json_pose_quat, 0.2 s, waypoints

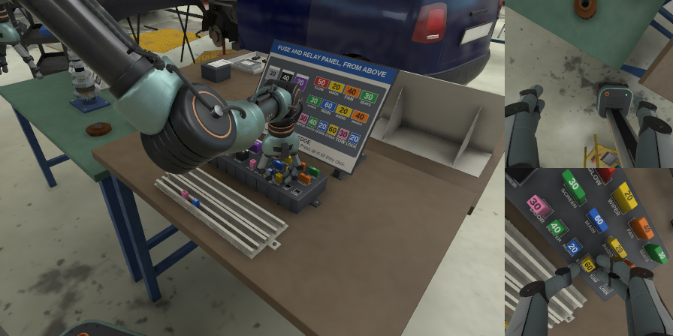R 431 -507 928, 10 -3 -99, 48 -87 7, 23, tips 0 -22 145, 12 19 147, -12 17 147. L 514 360 1084, 0 0 -100, 0 -100 0, 126, tips 0 75 145, 12 -74 147, -12 -74 147. Base. Camera -226 -625 1442, 78 23 -59, 29 -96 1
{"right": {"position": [0.431, -0.507, 0.928], "rotation": [0.025, 0.966, 0.252, 0.045], "gripper": 0.023, "thumb": [0.000, -0.022, 0.145], "index": [0.012, 0.019, 0.147], "middle": [-0.012, 0.017, 0.147]}, "left": {"position": [0.514, 0.360, 1.084], "rotation": [0.000, 1.000, 0.000, -0.001], "gripper": 0.126, "thumb": [0.000, 0.075, 0.145], "index": [0.012, -0.074, 0.147], "middle": [-0.012, -0.074, 0.147]}, "base": [0.000, 0.000, 0.000]}

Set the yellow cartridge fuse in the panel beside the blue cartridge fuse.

{"right": {"position": [0.431, -0.506, 0.937], "gripper": 0.027, "thumb": [0.000, -0.025, 0.146], "middle": [-0.012, 0.018, 0.147]}}
